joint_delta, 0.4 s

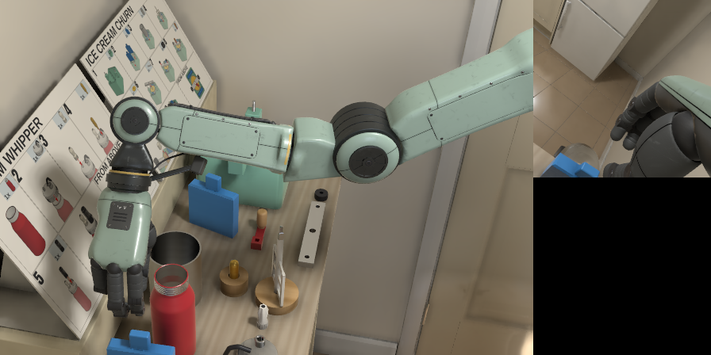R joints -25 53 48 36 -94 -75, 653 406 232, 0 0 -100, -27 96 0, 28, tips 19 33 149, 31 80 150, 8 80 150, -13 48 80. Torso joints 787. Camera 185 1074 1068, 29 -74 -60, -92 -40 4

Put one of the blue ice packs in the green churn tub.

R501496438499553461500t500500500i500500500m500500500r500500500
